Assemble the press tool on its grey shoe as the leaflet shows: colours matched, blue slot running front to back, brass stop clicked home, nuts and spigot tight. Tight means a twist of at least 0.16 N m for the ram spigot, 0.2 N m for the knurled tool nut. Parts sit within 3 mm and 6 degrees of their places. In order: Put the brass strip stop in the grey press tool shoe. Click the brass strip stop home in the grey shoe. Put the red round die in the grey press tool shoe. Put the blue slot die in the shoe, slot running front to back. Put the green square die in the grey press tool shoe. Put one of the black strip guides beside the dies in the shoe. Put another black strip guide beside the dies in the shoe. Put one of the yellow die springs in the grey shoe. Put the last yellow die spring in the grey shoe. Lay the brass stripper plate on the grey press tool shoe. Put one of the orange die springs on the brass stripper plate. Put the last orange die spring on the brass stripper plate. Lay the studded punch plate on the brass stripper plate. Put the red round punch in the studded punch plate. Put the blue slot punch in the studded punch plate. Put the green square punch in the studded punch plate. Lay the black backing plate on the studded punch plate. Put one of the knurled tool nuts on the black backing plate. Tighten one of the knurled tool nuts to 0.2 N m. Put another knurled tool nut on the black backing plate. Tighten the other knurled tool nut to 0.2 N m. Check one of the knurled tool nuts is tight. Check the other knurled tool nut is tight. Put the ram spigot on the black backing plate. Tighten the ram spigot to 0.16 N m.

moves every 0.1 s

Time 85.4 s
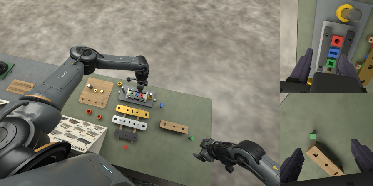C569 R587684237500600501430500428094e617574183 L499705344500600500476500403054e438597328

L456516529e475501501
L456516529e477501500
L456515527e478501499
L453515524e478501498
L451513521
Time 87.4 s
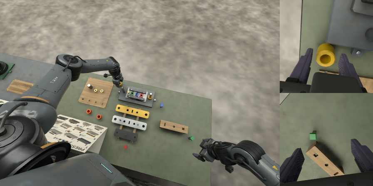C569 R587685237500600500430500428094e617574183 L453728364500600500476500403054e420605324

hold
hold
L500500501500500500460
L500500500500500500460
L500500500500500500460
hold
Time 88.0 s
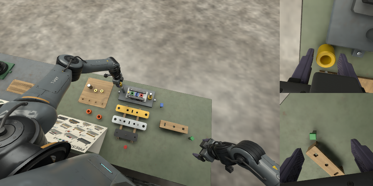C569 R587685237500600500430500428094e617574183 L453729364500600500476500403043e420605324

L500500500500500500460
L501500500500500500490
L500500500500500500490
L500500500500500500490
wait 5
L500487500
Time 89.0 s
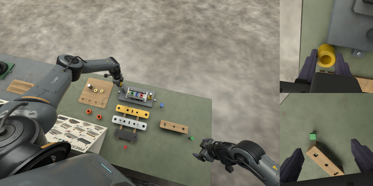C569 R587685237500600500430500428094e617574183 L453728364500600500476500403037e420605324

L500473500
L500462501e479473509
L500457500
L501454498
L503455495
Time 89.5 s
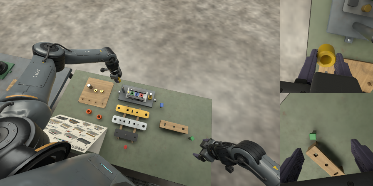C569 R587684237500600500430500428094e617574183 L453705364500600501476501403037e409591327

L508461485
L514469475
L518480466
L520488464e499494501
L517494469e502498501
